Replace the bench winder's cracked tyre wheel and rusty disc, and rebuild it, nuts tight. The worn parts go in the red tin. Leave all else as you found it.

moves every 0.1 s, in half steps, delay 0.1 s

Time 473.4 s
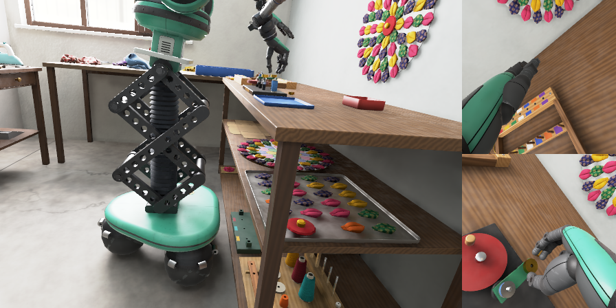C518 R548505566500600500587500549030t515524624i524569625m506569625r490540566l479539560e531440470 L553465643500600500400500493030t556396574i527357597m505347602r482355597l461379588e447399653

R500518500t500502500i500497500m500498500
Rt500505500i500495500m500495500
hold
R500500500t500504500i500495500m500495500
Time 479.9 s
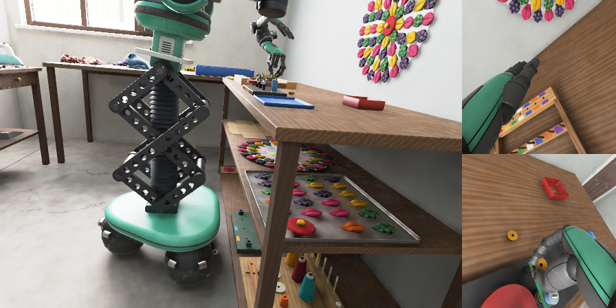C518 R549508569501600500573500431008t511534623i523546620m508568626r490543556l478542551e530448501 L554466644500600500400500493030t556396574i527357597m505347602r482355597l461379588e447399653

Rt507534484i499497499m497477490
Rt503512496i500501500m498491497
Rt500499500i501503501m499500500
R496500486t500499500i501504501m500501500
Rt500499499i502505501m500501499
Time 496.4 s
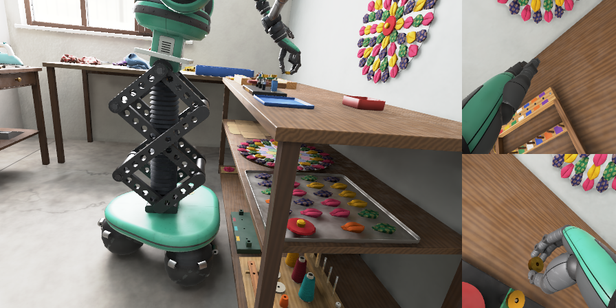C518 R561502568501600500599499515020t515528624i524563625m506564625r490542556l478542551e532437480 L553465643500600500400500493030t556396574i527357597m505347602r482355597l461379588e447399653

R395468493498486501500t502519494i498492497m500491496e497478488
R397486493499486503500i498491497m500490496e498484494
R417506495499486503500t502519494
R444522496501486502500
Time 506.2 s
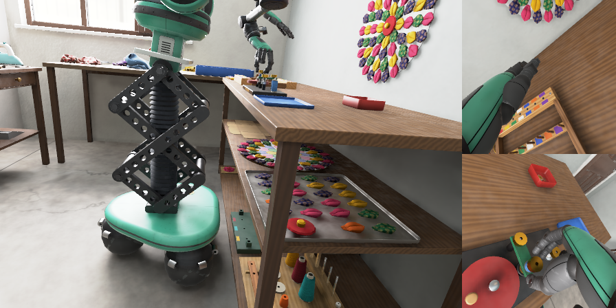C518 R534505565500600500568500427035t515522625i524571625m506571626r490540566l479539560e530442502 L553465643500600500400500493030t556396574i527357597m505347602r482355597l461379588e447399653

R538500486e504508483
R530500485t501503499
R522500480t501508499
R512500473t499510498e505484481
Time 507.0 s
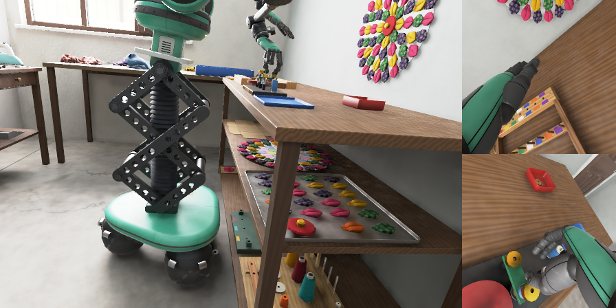C518 R542505558500600501568500427029t519527623i524571625m506571626r490540566l479539560e532439494 L554465643500600500400500493030t556396574i527357597m505347602r482355597l461379588e447399653

R473500499t496498501
R475500508t498496501
R481500517t501495501
R487500525t503494501
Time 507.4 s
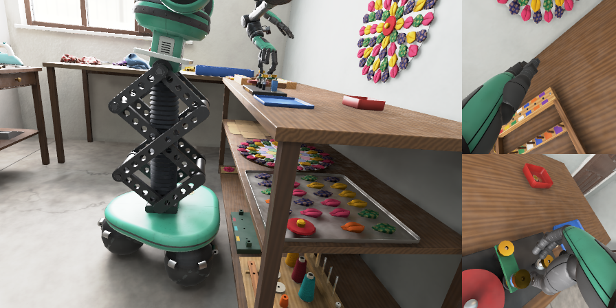C518 R537505557500600500568500427028t511528623i524571625m506571626r490540566l479539560e532440494 L553465643500600500400500493030t556396574i527357597m505347602r482355597l461379588e447400653

R497500528t504492502
R507500527t506493502e495512519
R520500522t508495501e497518512
R530500513t509499500e499516507
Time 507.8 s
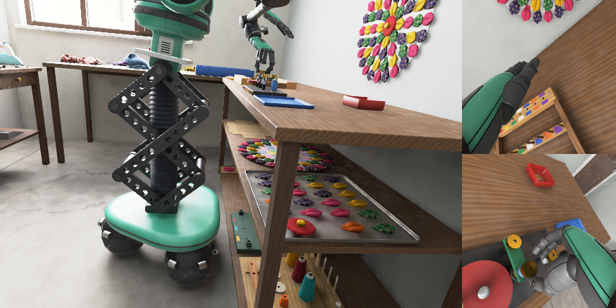C518 R535505562500600500569500427036t510520625i524571625m506571626r490540566l479539560e531441499 L553465643500600500400500493030t556396574i527357597m505347602r482355597l461379588e447399653

R531500502t507503500e501514497
R528500490t505506499e502512490
R520500480t501506499e504506479
R510500474t499506499
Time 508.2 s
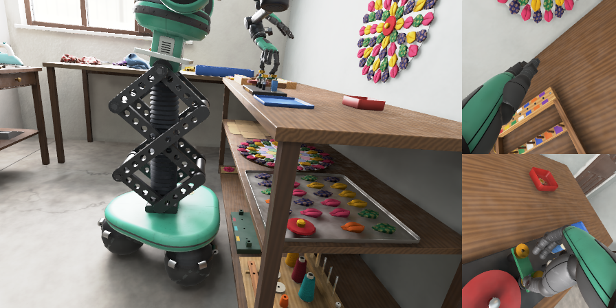C518 R541505563500600500568500427039t520517625i524571625m506571626r490540566l479539560e531444498 L553465643500600500400500493030t556396574i527357597m505347602r482355597l461379588e447399653

R501498473t497505500
R491498474t494505500
R482500477t492503500
R475502487t491500500
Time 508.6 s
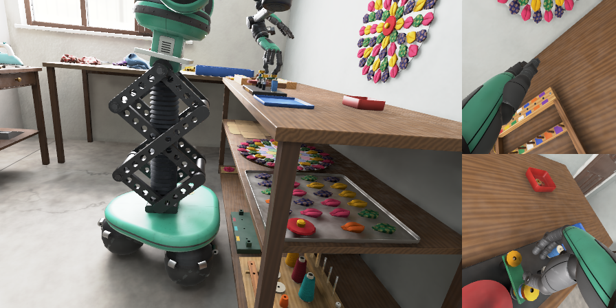C518 R542505558500600501568501427031t522525624i524571625m506571626r490540566l479539560e532445493 L554465643500600500400500493030t556396574i527357597m505347602r482355597l461379588e447399653

R471502499t491497500
R472500510t493494500
R476500519t496492501e496496526
R483502527t499491501e495494533
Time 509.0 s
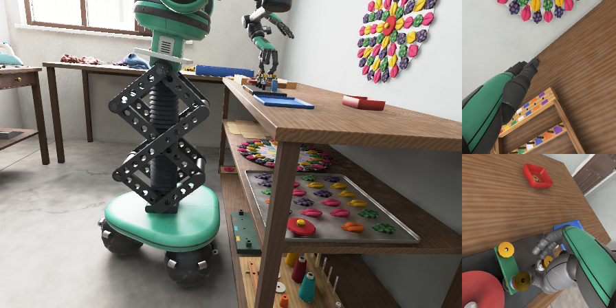C518 R537505557500600501568500427027t512529623i524571625m506571626r490540566l479539560e532446493 L553465643500600500400500493030t556396574i527357597m505347602r482355597l461379588e447399653

R488500538t502491501
R492498543t504493501
R497498528t504497501
Rt503501500
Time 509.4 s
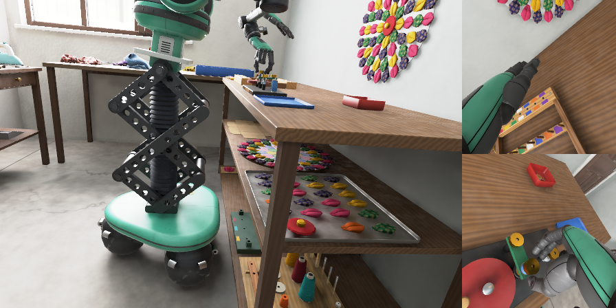C518 R534505564500600500568500427037t512520624i524571625m506571626r490540566l479539560e530445500 L553465643500600500400500493030t556396574i527357597m505347602r482355597l461379588e447399653

Rt502503500
Rt502504500
hold
hold
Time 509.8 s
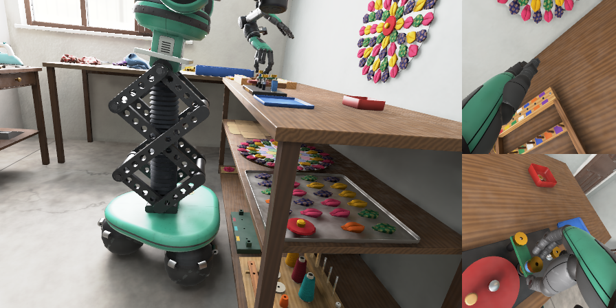C518 R534505565500600500568500427035t514521625i524571625m506571626r490540566l479539560e530445501 L553465643500600500400500493030t556396574i527357597m505347602r482355597l461379588e447399653

R519500498
R534500494
R537500490
R531500486e503488488
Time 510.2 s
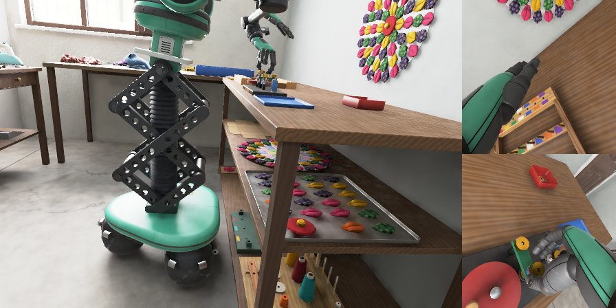C518 R538505565500600500568501427036t516520625i524571625m506571626r490540566l479539560e530445500 L553465643500600500400500493030t556396574i527357597m505347602r482355597l461379588e447399653

R523500477t499506499e504478485
R513498470
R500498470t496507499
R489500470t494506499
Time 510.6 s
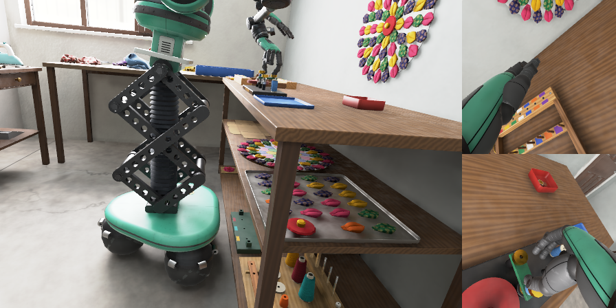C518 R543505561500600501568500427036t519520625i524571625m506571626r490540566l479539560e531442496 L553465643500600500400500493030t556396574i527357597m505347602r482355597l461379588e447399653

R477500477t493503499
R469500485t494500499
R469500498t497498500
R472500510t499496500
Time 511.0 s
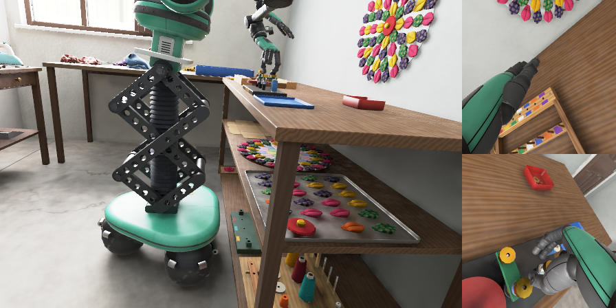C518 R539505556500600501568501427029t513528623i524571625m506571626r490540566l479539560e532442492 L553465643500600500400500493030t556396574i527357597m505347602r482355597l461379588e447399653

R480500520t502496501
R488500527
R492500536t504496501
R495498539t505497501e491496541
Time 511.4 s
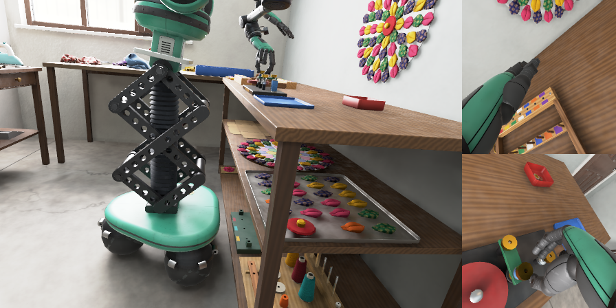C518 R535505560500600500568500427033t511524624i524571625m506571626r490540566l479539560e531443496 L553465643500600500400500493030t556396574i527357597m505347602r482355597l461379588e447399653

R499498527t506498501
R500500509t501500500
R500500500t500501500
Rt499502500
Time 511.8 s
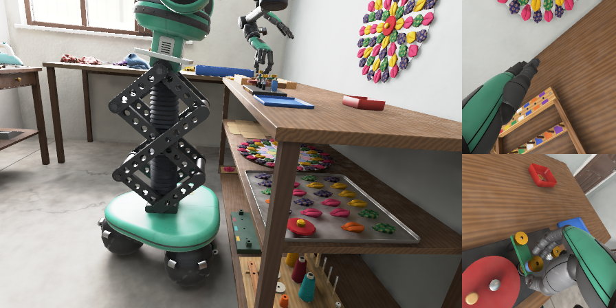C518 R534505566500600500568500427036t516521625i524571625m506571626r490540566l479539560e530443502 L553465643500600500400500493030t556396574i527357597m505347602r482355597l461379588e447400653

Rt499501500
hold
R500500500500476500500t500503499i500498499m500498499e503502486
R500498500499434498500t500508498i499496499m500496498r500500499l500500499e508474464
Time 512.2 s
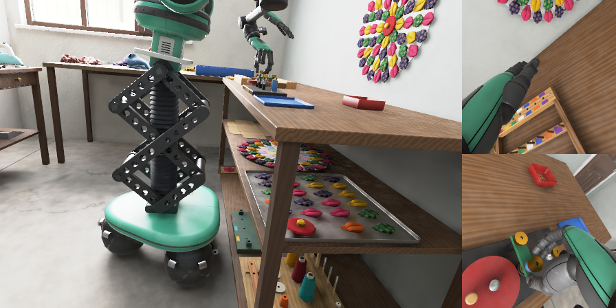C518 R534505565500600500568500427034t515522625i524571625m506571626r490540566l479539560e530443502 L553465643500600500400500493030t556396574i527357597m505347602r482355597l461379588e447400653

R500498500499404498500t500503500i500499500m500498500r499500500l499500500
R499498498500396500500t500506499i500498500m500497499r500500499l500500499e509456426
R499496498502394499500t501509498i500495499m500495499r500500497l501500497
R500498500502394499500t500497500i500500501m500501500r500500501l501500500e499470407
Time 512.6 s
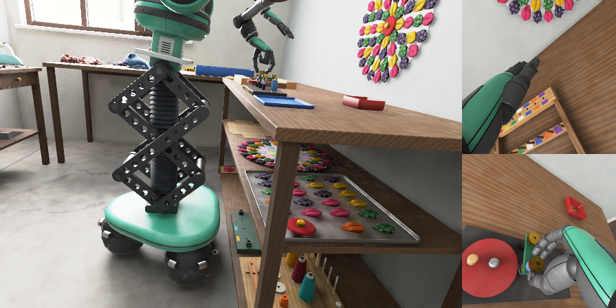C518 R534506565500600500598500481026t515527624i524569625m506568625r490540566l478539559e532436491 L553465643500600500400500493030t556396574i527357597m505347602r482355597l461379588e447400653

R502498499499394498500t499496501i500497501m500501501
R502498499500394500500t499500500i500501500r500500502e487484410
R499498498502444499500t500508499i500498499m500496500r500501498l500500499
R500498500503534501500t501515497i499496498m500493498r500500497l500500497
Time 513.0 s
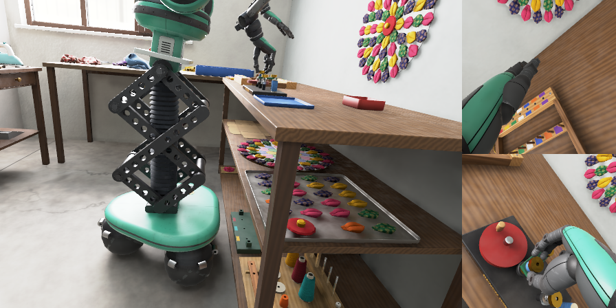C518 R534506565500600499582501558026t515525624i524566626m506568625r490540566l479539559e531431471 L553465643500600500400500493030t556396574i527357597m505347602r482355597l461379588e447399653

R501502502501598502500t499498500i500497500m500496500r500500501l500500501e512516582
R502502504501618502500t500501500i500500501m500499500r500500502
R501502502500620500500t501507499i500498500m500497499r500500499l500501500e501530604
R499502498500622500500t502514497i499497499m500495498r500500497l501500497
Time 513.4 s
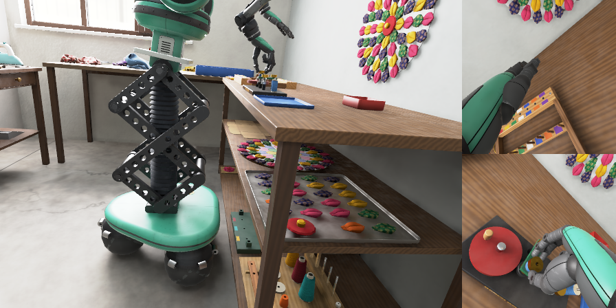C518 R534505565500600500599500511023t515528624i524565625m506566625r490540566l479539559e532434483 L553465643500600500400500493030t556396574i527357597m505347602r482355597l461379588e447399653

R500500500500622500500i499495498l501500497e489566585
R502502499498620501500t503514496i499493498m500493498r500500497l501501498e485546576
R499500498496598502500t501507498i500497499m500497499r500500499l500501500e485504561
R499500498498558501500t500499500i500500501m500501500r500500501l500500501e491486534
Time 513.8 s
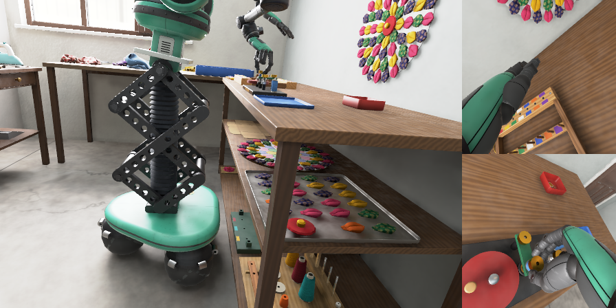C518 R534506566500600501571501429020t514530624i523565625m507565625r490540562l479540556e530444501 L553465643500600500400500493030t556396574i527357597m505347602r482355597l461379588e447399653

R499500498500530500500i500501500m500502500
R499500498500520500500t500498500i500502500m500502500e496494511
R500500500500518500500t500498500i500503500m500503500
R500500500500518500500m500502500e497494508
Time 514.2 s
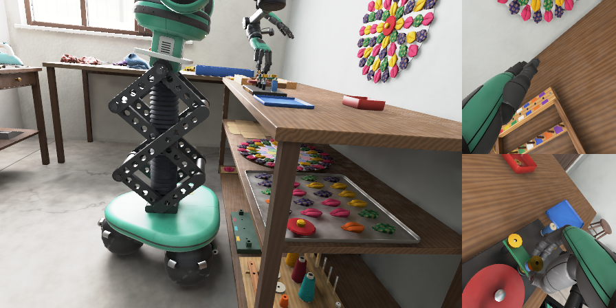C518 R534506565500600500545500411024t514528624i524566625m507567625r490540563l479540557e529442506 L553465643500600500400500493030t556396574i527357597m505347602r482355597l461379588e447399653

R500500500500518500500t501499500
R500498500500516500500e498496510
R500500500501516502500
R499500503499516503500t500499500r500500501l500500501e494474511
